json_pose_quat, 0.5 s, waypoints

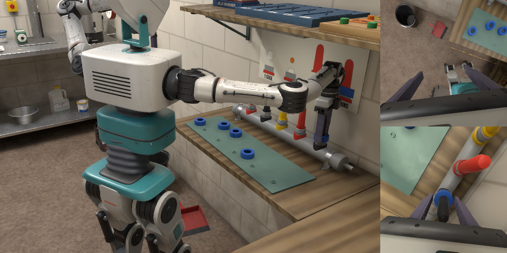R 432 -585 105, 0 0 -100, 100 -8 0, 64. L 328 196 325, 0 0 -100, 0 -100 0, 128. Base. Camera -879 -827 718, 76 49 -42, 54 -84 -1
{"right": {"position": [0.432, -0.585, 0.105], "rotation": [0.002, -0.735, -0.678, 0.000], "gripper": 0.064}, "left": {"position": [0.328, 0.196, 0.325], "rotation": [0.000, 1.000, 0.001, 0.000], "gripper": 0.128}, "base": [0.000, 0.000, 0.000]}

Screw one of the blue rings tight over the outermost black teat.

{"right": {"position": [0.432, -0.585, 0.104], "rotation": [0.000, -0.749, -0.663, 0.001], "gripper": 0.047}}
